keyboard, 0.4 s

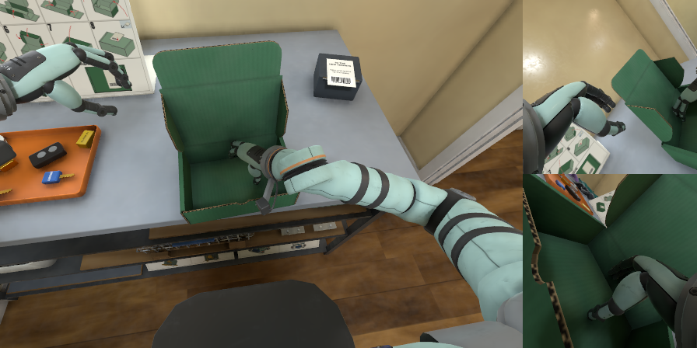R -28 458 283, -18 96 19, -67 -27 70, 70, tips 13 -2 104, 17 80 106, 4 80 105. L -206 237 267, 31 87 38, -40 48 -78, 30, tips 13 -18 105, 17 -61 106, 4 -61 106. Base. Head -8 50. Camera 1304, 2 86 50, 100 -3 0

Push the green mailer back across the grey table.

R> a8 f1 w60 L> d24 r33 w52 k7 q14 j3
